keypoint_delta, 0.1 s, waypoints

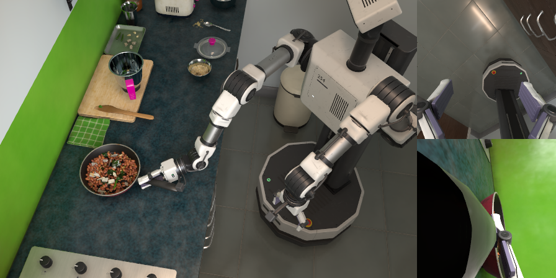R -234 1343 717, -92 18 -36, -23 -97 12, 14. L 251 1196 525, 0 100 0, -58 0 81, 96. Camera 1384, 0 83 56, 100 0 0

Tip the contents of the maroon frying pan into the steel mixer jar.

R500490501497487500503514496 L500500501500499499500499499
